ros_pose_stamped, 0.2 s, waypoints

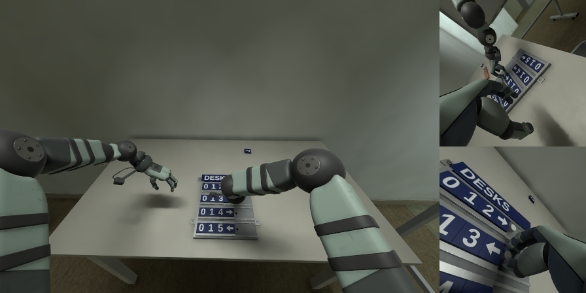R 545 -57 24, 0 1 -100, 95 -31 0, 7, tips 11 30 104, 22 48 105, 5 50 105, -9 36 47. L 510 229 137, 0 0 -100, -1 100 0, 48, tips 13 -9 105, 20 -69 106, 5 -69 105, -8 -34 55. Base. Camera 142 4 641, 78 2 -62, 3 -100 0
right_pose: {position: {x: 0.5451, y: -0.0572, z: 0.0245}, orientation: {x: -0.811, y: -0.586, z: -0.002, w: 0.003}}
right_gripper: {position: 0.0066}
right_thumb: {thumb_x: 0.0113, thumb_y: 0.0295, thumb_z: 0.1039}
right_index: {index_x: 0.0219, index_y: 0.0479, index_z: 0.1048}
right_middle: {middle_x: 0.0049, middle_y: 0.0496, middle_z: 0.1053}
right_ring: {ring_x: -0.0091, ring_y: 0.0358, ring_z: 0.0473}
left_pose: {position: {x: 0.5101, y: 0.2285, z: 0.1370}, orientation: {x: 0.005, y: -1.000, z: -0.001, w: 0.002}}
left_gripper: {position: 0.0478}
left_thumb: {thumb_x: 0.0131, thumb_y: -0.0087, thumb_z: 0.1046}
left_index: {index_x: 0.0203, index_y: -0.0694, index_z: 0.1056}
left_middle: {middle_x: 0.0049, middle_y: -0.0689, middle_z: 0.1051}
left_ring: {ring_x: -0.0082, ring_y: -0.0340, ring_z: 0.0551}
base: {forward: 0.0000, left: 0.0000, turn_left: 0.000}

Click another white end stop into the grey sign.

right_pose: {position: {x: 0.5459, y: -0.0571, z: 0.0270}, orientation: {x: -0.810, y: -0.586, z: -0.004, w: 0.002}}
right_gripper: {position: 0.0000}
right_thumb: {thumb_x: 0.0164, thumb_y: 0.0607, thumb_z: 0.0879}
right_index: {index_x: 0.0174, index_y: 0.0340, index_z: 0.0986}
right_middle: {middle_x: 0.0039, middle_y: 0.0346, middle_z: 0.0962}
right_ring: {ring_x: -0.0086, ring_y: 0.0354, ring_z: 0.0472}
left_pose: {position: {x: 0.5100, y: 0.2285, z: 0.1369}, orientation: {x: 0.005, y: -1.000, z: -0.002, w: 0.001}}
left_gripper: {position: 0.0481}
left_thumb: {thumb_x: 0.0132, thumb_y: -0.0088, thumb_z: 0.1046}
left_index: {index_x: 0.0203, index_y: -0.0699, index_z: 0.1056}
left_middle: {middle_x: 0.0049, middle_y: -0.0691, middle_z: 0.1051}
left_ring: {ring_x: -0.0082, ring_y: -0.0339, ring_z: 0.0547}
base: {forward: -0.0002, left: 0.0000, turn_left: 0.000}
